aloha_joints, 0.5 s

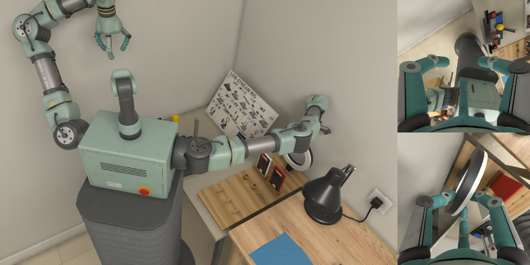R joints 93 69 -104 54 -112 97 3, 456 -653 240, -1 1 -100, -66 75 1, 28, tips 0 -25 147, 15 10 148, -20 11 147. L joints 140 34 -91 93 -104 147 -37, 363 170 651, -1 0 -100, 69 -72 -1, 59, tips 0 38 139, 32 -19 139, -32 -19 139. Torso joints 495. Base. Camera -613 -287 1340, 68 7 -73, 17 -98 6
[2.441, 0.595, -1.589, 1.628, -1.813, 2.568, -0.654, 0.42, 0.000, 0.038, 0.139, 0.032, -0.019, 0.139, -0.032, -0.019, 0.139, 1.615, 1.210, -1.820, 0.945, -1.950, 1.699, 0.060, 0.20, 0.000, -0.025, 0.147, 0.015, 0.010, 0.148, -0.020, 0.011, 0.147, 0.495, 0.000, 0.000, 0.000]

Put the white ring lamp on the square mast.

[2.441, 0.596, -1.589, 1.630, -1.813, 2.568, -0.654, 0.42, 0.000, 0.038, 0.140, 0.033, -0.019, 0.139, -0.032, -0.019, 0.139, 1.615, 1.211, -1.820, 0.948, -1.951, 1.699, 0.062, 0.02, 0.000, -0.011, 0.142, 0.000, -0.001, 0.139, -0.006, 0.003, 0.140, 0.495, 0.000, 0.000, 0.000]
